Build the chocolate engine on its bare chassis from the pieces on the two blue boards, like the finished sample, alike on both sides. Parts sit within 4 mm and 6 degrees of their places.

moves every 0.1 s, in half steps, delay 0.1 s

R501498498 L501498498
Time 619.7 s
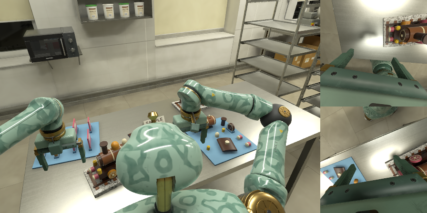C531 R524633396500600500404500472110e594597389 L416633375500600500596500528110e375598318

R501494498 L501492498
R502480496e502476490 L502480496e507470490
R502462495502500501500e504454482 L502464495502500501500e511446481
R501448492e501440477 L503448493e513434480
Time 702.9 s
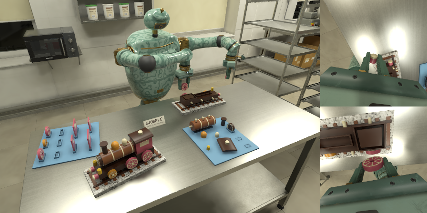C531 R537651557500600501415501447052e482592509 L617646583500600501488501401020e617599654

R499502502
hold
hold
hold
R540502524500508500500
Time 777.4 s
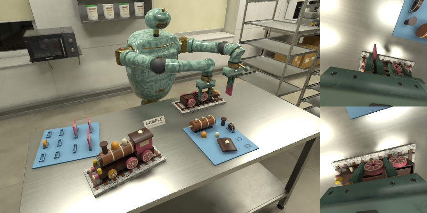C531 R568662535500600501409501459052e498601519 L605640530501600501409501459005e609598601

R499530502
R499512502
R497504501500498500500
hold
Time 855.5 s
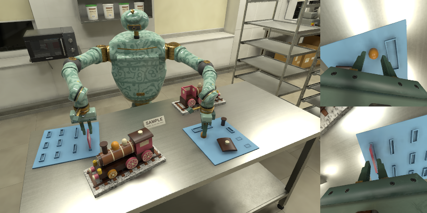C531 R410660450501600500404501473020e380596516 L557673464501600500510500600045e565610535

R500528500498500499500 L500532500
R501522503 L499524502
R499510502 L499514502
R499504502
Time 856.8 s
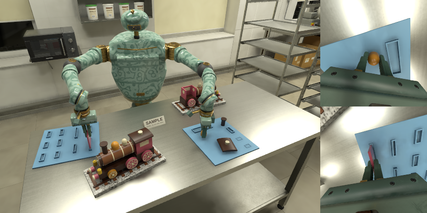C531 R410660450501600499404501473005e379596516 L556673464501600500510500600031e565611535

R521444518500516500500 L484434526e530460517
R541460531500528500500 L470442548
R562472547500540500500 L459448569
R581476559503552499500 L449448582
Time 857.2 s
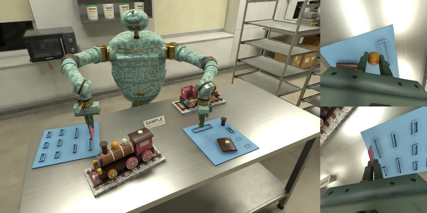C531 R418651456500600499400500491005e378590517 L551660472501600499509501600031e574603541

R589478565503558499500 L444448589
R591478566500558500500 L444448589
R591478566500558500500 L444448587
R590478563501558498500 L445448585
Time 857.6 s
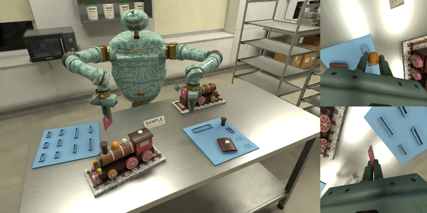C531 R437646470500600499406500533005e381588516 L539649490501600499509501600031e581597549

R590478563501560498500 L444446587
R588480564501560498500 L448448584
R589480565501558498500 L451454577
R588480563500558500500 L458462567
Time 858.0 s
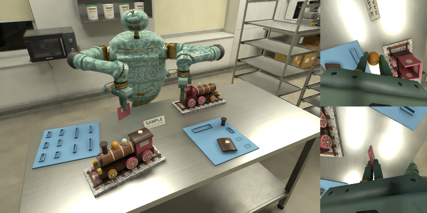C531 R456642483501600500429501570005e390587515 L528638507500600499509501600031e584589553

R579480554500552500500 L471472546
R566482549501544498500 L481482529
R548488536501532498500 L490492513503502499500
R528494521500520500500 L496498505
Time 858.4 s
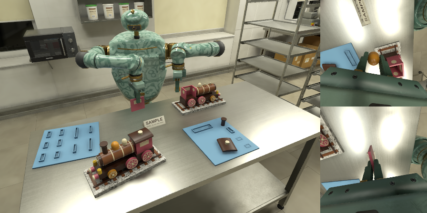C531 R471638494501600500455501589005e401586514 L523634514501600500510500599031e583585553

R514496508
R503498503501502498500
R499498502 L499498502
R497498501500500500500
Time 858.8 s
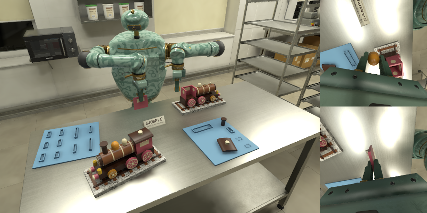C531 R472638495501600500459501591005e402586514 L523634514501600500510500599031e583585553

R500498500
B499504500
B496510500
B494518500
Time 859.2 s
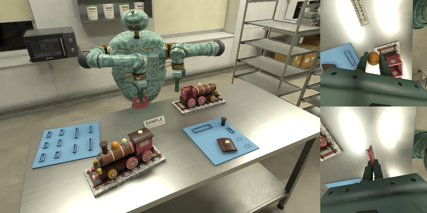C531 R474638495501600500459500591005e404586515 L524634514501600500510499599031e585585554

B491525500
B489531500
B487536500
B485541500
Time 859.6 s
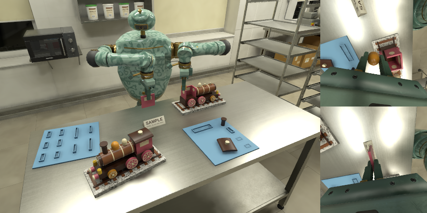C531 R486638501501600500458500591005e416586520 L537634520501600500510500599031e597585559

B484545499
B484547500
B483548500
B483548500
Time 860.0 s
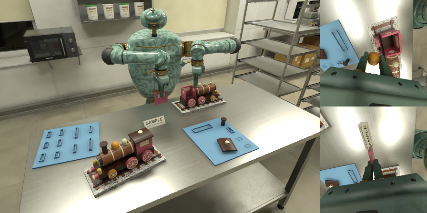C531 R506638509501600500459500591005e435586529 L557634528501600500510500599031e616585568

B483547500
B484545500
B485542500
B487537500
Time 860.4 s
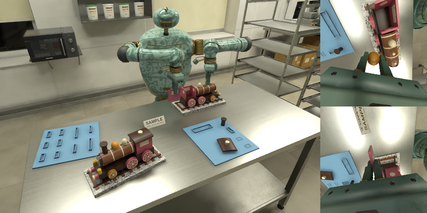C531 R525638517501600500459500591005e454586537 L576634537501600500510500599031e635585576

B489531500
B491525500
B494518500
B496511500
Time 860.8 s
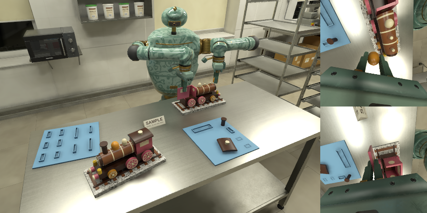C531 R536638522501600500459501591005e465586542 L586634542501600500510500599031e646585581

hold
hold
hold
hold
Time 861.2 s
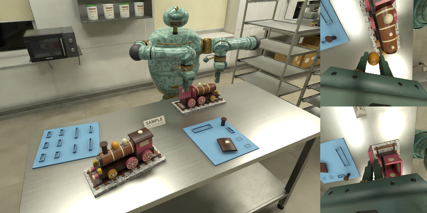C531 R536638522501600500459501591005e466586542 L587634542501600500510500599031e647585581

hold
R507492510
R514482517
R528466532
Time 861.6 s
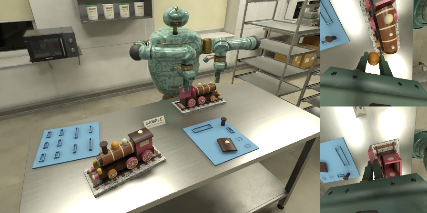C531 R538637524501600500459501591005e467585542 L587634542501600500510500599031e647585581

R539456545
R545458552
R542472549
R529504533500500500500
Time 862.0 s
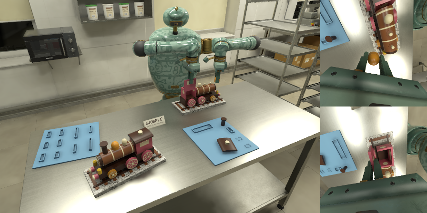C531 R546629534500600500459501591005e475580544 L587634542501600500510500599031e647585581

R516538518
R505566509
R500574504
R499558502
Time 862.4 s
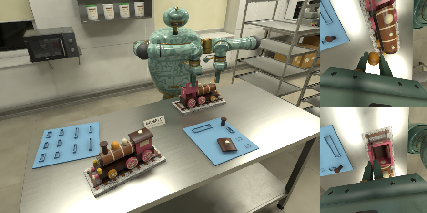C531 R549641536500600500459500591005e476588543 L587634542501600500510500599031e647585581

R500536500
R500516500
hold
hold
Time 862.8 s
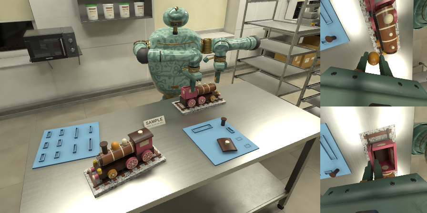C531 R549646536501600500459500591005e476591542 L587634542501600500510500599031e647585581

hold
R498498504
R496502505
R496504505
R498506504
R499510502
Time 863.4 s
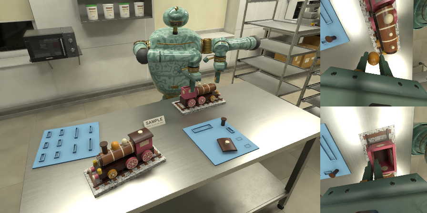C531 R548646537501600500459501591005e475592542 L587634542501600500510500599031e647585581

R499512502
R500512500
R500510500
R499506502
